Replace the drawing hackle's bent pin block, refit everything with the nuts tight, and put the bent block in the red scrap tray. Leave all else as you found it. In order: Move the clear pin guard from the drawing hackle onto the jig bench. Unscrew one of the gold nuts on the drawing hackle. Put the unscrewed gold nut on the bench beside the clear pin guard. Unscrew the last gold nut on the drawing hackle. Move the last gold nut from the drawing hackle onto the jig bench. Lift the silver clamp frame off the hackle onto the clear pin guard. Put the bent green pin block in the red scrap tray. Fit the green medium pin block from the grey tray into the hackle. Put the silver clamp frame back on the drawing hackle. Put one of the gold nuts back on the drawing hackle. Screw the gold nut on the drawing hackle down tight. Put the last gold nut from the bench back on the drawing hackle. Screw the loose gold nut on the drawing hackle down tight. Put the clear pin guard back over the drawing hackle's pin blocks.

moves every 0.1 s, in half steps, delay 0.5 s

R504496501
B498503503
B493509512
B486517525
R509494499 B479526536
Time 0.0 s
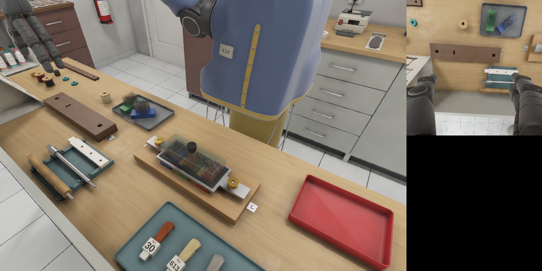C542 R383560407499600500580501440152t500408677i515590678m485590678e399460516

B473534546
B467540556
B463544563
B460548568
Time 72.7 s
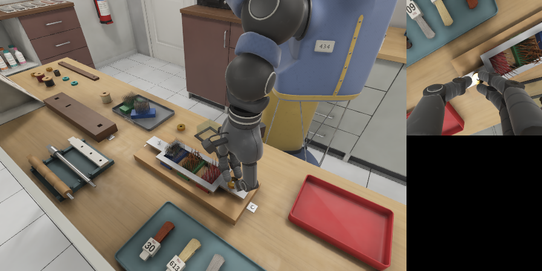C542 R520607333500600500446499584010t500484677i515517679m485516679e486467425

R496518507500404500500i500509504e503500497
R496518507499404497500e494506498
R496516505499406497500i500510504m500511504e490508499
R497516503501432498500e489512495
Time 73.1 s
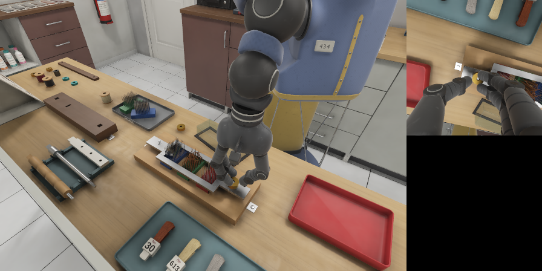C542 R521607335500600500401500515009t500484677i515515678m485516678e493461425

R499516502501470498500
hold
Ri500511504
hold
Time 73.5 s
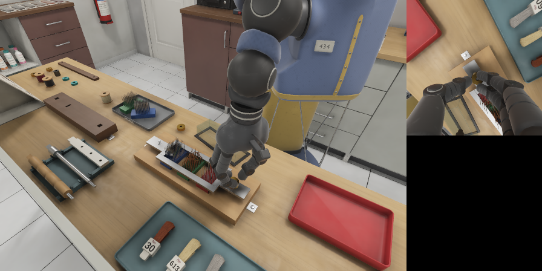C542 R520607336499600500413499450008t500484677i515514678m485515678e495459426

R502508501i500512504e482516497
R502494501e467524505
R501490498500528500500m500510503e461530505
R501492498500568500500i500503501
R503490499500592500500i500493498m500494498
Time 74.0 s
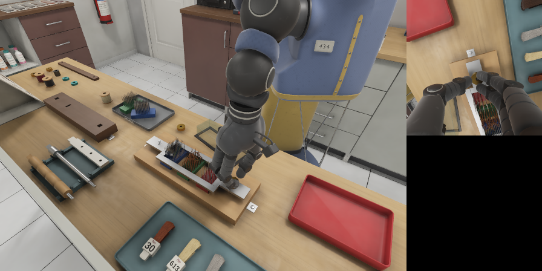C542 R520607336500600500417500445008t500484677i515514678m485515678e495459427

R504492499500598500500i500491497m500490497
R503496497500598500500i500492497m500490497
R501500496500598500500
R499500497500598500500e471534493
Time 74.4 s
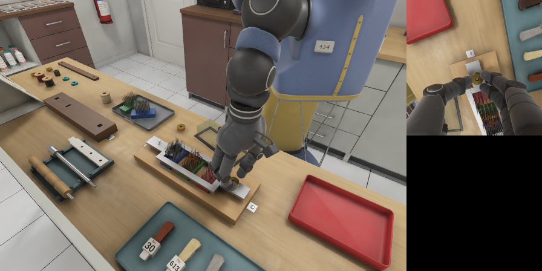C542 R520606335500600500409500459018t500484677i515525682m485525682e488463428

R499498497500598500500
R498498499500598500500
R498498499502598501500e475532492
R496496499502598501500
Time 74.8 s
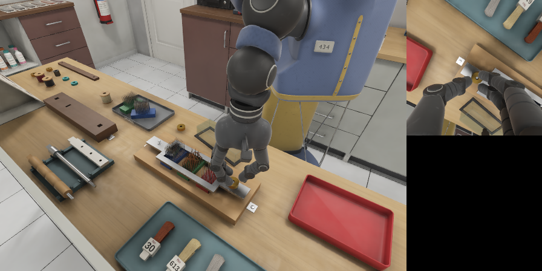C542 R520605334500600500408500540009t500484677i515516679m485516679e483468427

R496498499500598500500
R497498501500598500500
R496498505502598501500e468544496
R497498503502598501500
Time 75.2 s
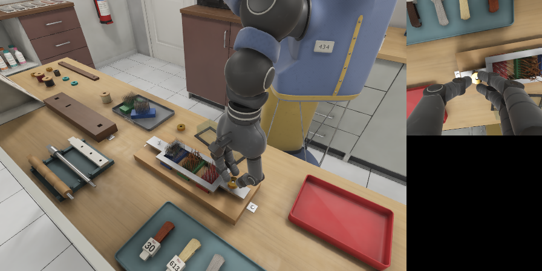C542 R519605333500600500460500592009t500484677i515516678m485515679e478475427

R496500505499598502500e476536497
R500496506499596502500
R500496506500594500500
R500498506502594501500
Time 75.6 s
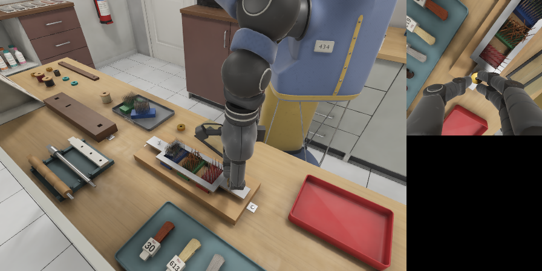C542 R518605333500600500524500597009t500484677i515516678m485515679e472481427

R500500506502594501500e484526497
R502498507500594500500
R502498507500594500500
R504496508500594500500e482534497
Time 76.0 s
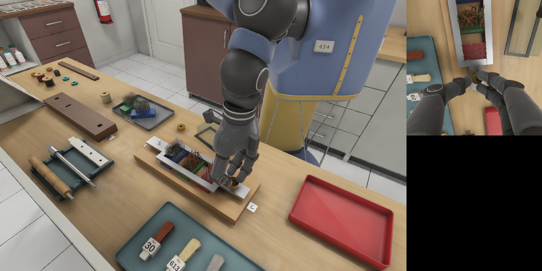C542 R517605334500600500583500556009t500484677i515516678m485515679e468486428

R504498508500594500500
R505498506500594500500e485530495
R506496506502594501500
R507498504502594501500
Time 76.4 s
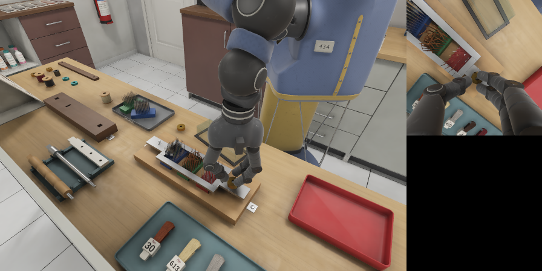C542 R517605335500600500599500487009t500484677i515516678m485515679e465490428

R507498504500594500500e493518496
R508496502500594500500e490522497
R506498502500594500500e493520496
R506502502500582500500
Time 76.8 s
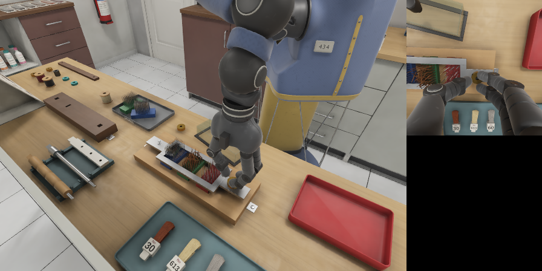C542 R518605336500600500566500425009t500484677i515516678m485515679e462496427

R506512502500548500500
R504520501500504500500
R499518504500454500500
R496516505500420500500e498506499
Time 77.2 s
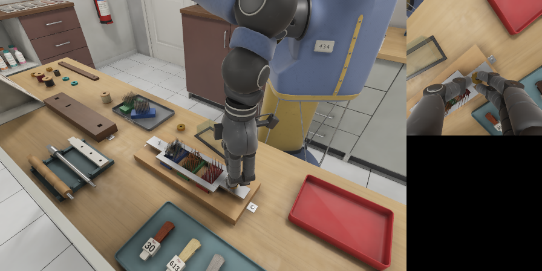C542 R519605336500600500501500400009t500484677i515516678m485515679e461499427

R496514505502406501500e499504497
R497514503502404501500m500503502e503500497
R497514503502404501500m500504502e506496495
R496514505504404501500i500503503e506496495
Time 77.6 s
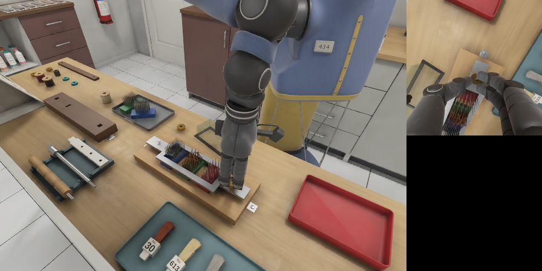C542 R519607336500600499485499401007t500484677i515514677m485513677e461499427

R497514503504404501500m500506503e507494492
R497514501502406501500m500506503e509492492
R497514501501406503500i500503503e509492492
R498514499501404503500i500504503m500507503
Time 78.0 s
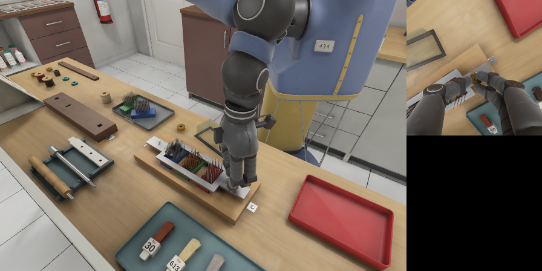C542 R518607336500600498545498411006t500484677i515513676m485512676e461497427

R498514499501402503500m500507503
R499516497499402502500i500504503m500508503
R501516498499402502500m500508504e509492492
R503516499499400502500e509494492
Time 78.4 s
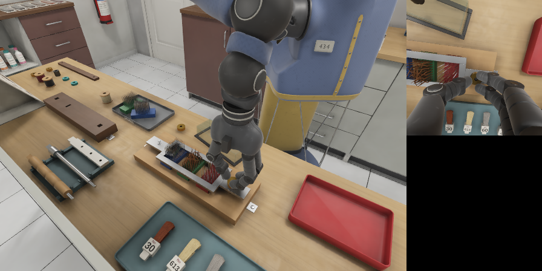C542 R517607335501600499592499461006t500484677i515514677m485512677e463495427

R503516499499400502500m500508504e511490493
R504516499497400501500i500504504m500509504e511490493
R504516499497402501500e510490495
R504516499497402501500e510490495
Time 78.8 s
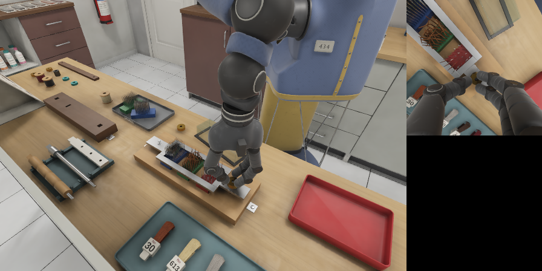C542 R517607334501600500595499532007t500484677i515514677m485513677e466490426

R506516502497400501500m500509503e510490495
R508518502497400501500m500509503
R507518504498400499500
R506518506498400499500
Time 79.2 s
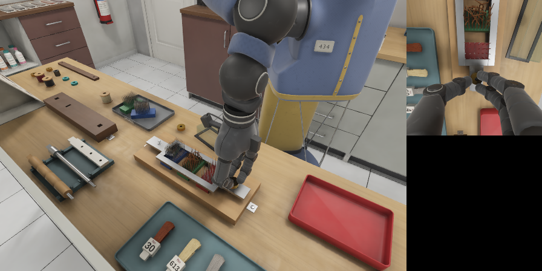C542 R518606333501600501549499587007t500484677i515515678m485514678e470486426

R505518506499402497500e503494503
R504518508499402497500i500504502e501498503
R504518508499400497500e503494505
R504518508499400497500m500507502e505490504
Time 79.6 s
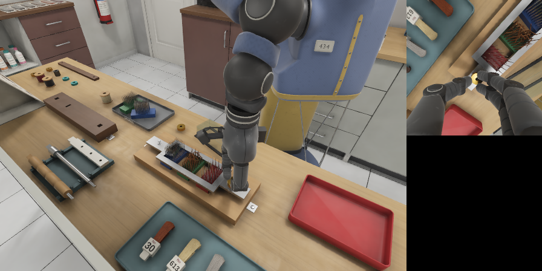C542 R519606333499600501478499598009t500484677i515515679m485515678e474480425

R502516507499400497500e505490504
R501516509499400497500
R501516509499400497500
R500516508501400498500
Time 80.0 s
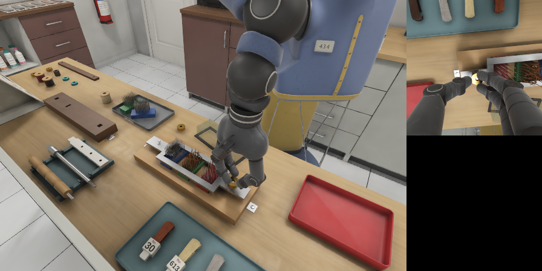C542 R520606334499600501418499558009t500484677i515515678m485516678e478475425

R500516508501402498500i500506503e511490497
R500516506501426498500m500507503e501500498
R501516504501466498500e497506495
hold
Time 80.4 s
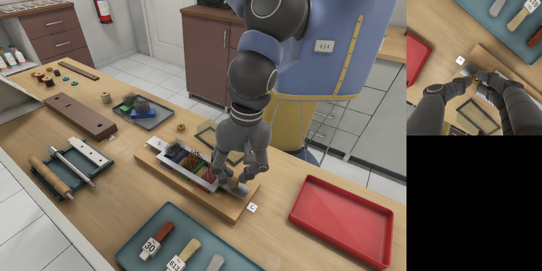C542 R520606335499600500402499478008t500484677i515514678m485516678e482470427

Rm500507504
Ri500507504
R501508503e485520495
R501496503i500508504e481520500
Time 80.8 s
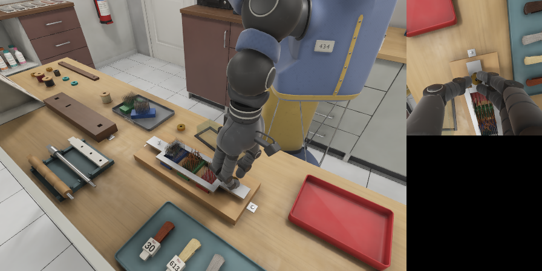C542 R520607336499600499425499434008t500484677i515514678m485515677e485467428

R502490501501524498500i500508503e481518500
R504492499501564498500e478522497
R504492499501590498500i500500499m500498499e476526495
R503494497500596500500i500495497m500494497e479528494
